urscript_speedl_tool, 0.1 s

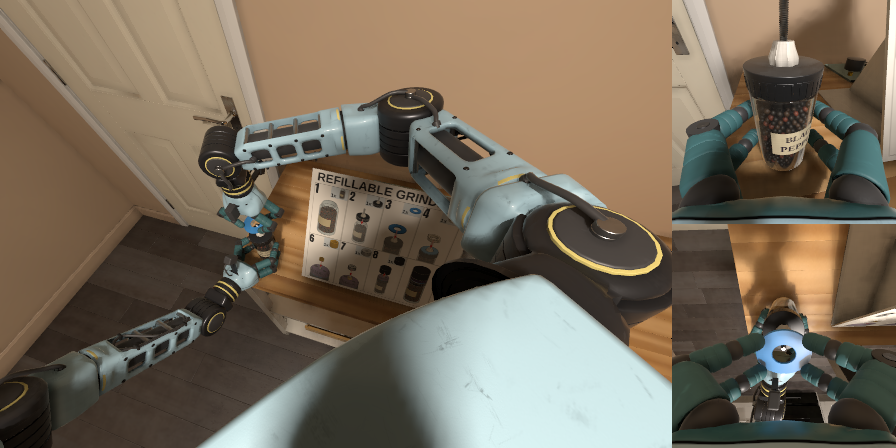R -189 523 338, 0 100 0, 96 0 -29, 32, tips 19 -24 110, 19 24 110, -19 25 111, -19 -25 111. L -190 626 336, 44 17 88, 90 0 -45, 49, tips 18 32 131, 19 -34 131, -19 -34 131, -19 32 131. Base. Head -35 57. Camera 1555, 0 84 55, 100 0 0

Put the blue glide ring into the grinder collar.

speedl(in_tool([0.000, -0.001, 0.039, 0.00, 0.00, 0.00]), a=5) # right
rq_move(216) # right
set_thumb([0.000, 0.000, 0.000]) # right
set_index([0.000, 0.000, 0.000]) # right
set_middle([0.000, 0.000, 0.000]) # right
set_ring([0.000, 0.000, 0.000]) # right
speedl(in_tool([0.000, 0.000, 0.000, 0.00, 0.00, 0.00]), a=5) # left
rq_move(176) # left
set_thumb([0.000, 0.000, 0.000]) # left
set_index([0.000, 0.000, 0.000]) # left
set_middle([0.000, 0.000, 0.000]) # left
set_ring([0.000, 0.000, 0.000]) # left
set_base([0.000, 0.000, 0.00])
set_head([0.00, 0.00])
